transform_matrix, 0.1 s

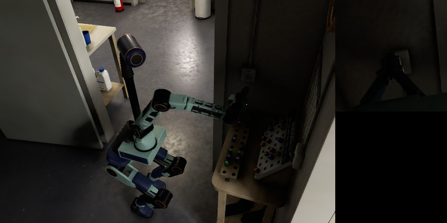R 570 319 1036, 9 98 -16, -100 9 -3, 0. Base. Camera 748 -1003 2115, -34 65 -68, 92 38 -10
matrix: 0.012 -0.996 0.091 0.570 -0.160 0.088 0.983 0.319 -0.987 -0.027 -0.159 1.036; gripper: 0.000
base: 0.000 0.000 0.000

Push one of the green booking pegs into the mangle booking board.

matrix: 0.007 -0.995 0.095 0.569 -0.141 0.093 0.986 0.323 -0.990 -0.021 -0.140 1.037
